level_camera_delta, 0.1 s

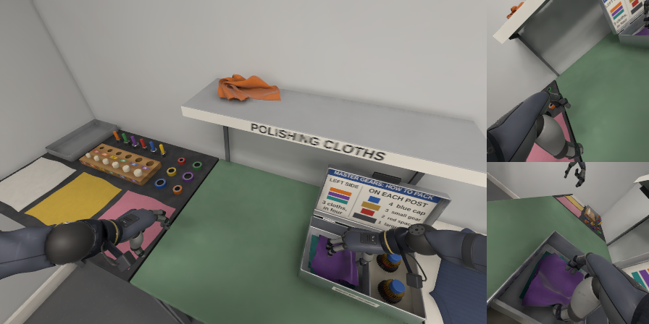R 315 670 283, -10 99 4, -92 -10 38, 70, tips 15 4 124, 24 89 126, 6 89 125, -10 40 66, -22 39 60. L -242 547 282, 4 100 8, -43 9 -90, 71, tips 15 -4 124, 24 -90 125, 6 -90 125, -10 -40 66, -21 -39 59. Head 0 43. Camera 720, 0 68 73, 100 0 0

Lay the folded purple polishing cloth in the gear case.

R501500499t500500500i500500499m500501500r500500500l500500499 L500500500500500500499t500500500r500500500l500500500
